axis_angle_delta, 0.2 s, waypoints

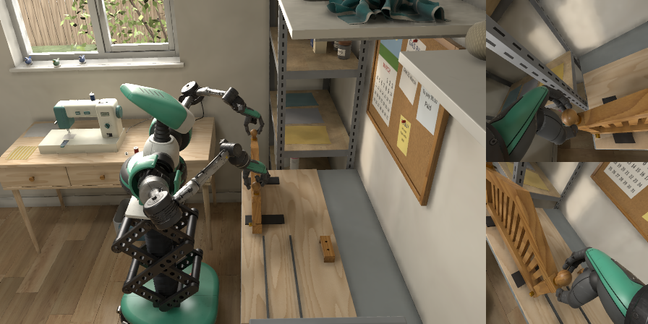R 438 -182 254, 0 1 -100, 88 47 0, 41, tips 16 19 124, 23 75 125, 6 75 126, -10 40 66, -21 39 59. L 440 269 251, 0 -1 -100, -94 -34 0, 33, tips 16 -23 124, 24 -70 125, 6 -71 126, -10 -43 56, -22 -42 51. Base. Camera 425 -1531 1185, -2 85 -52, 100 1 -3

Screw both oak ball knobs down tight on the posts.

right position: 0.0 0.0 0.0; gripper: 4.1; thumb: 0.1 0.0 0.0; index: 0.0 0.0 0.0; middle: 0.0 0.0 0.0; ring: 0.0 0.0 0.0; little: 0.0 0.0 0.0
left position: 0.0 -0.1 0.0; rotation: 0.05 0.06 1.00 7.0; gripper: 4.2; thumb: -0.1 0.5 0.0; index: 0.0 -0.5 0.0; middle: 0.0 -0.4 0.0; ring: 0.0 0.2 0.4; little: 0.1 0.1 0.1
base: 0.0 0.0 0.0
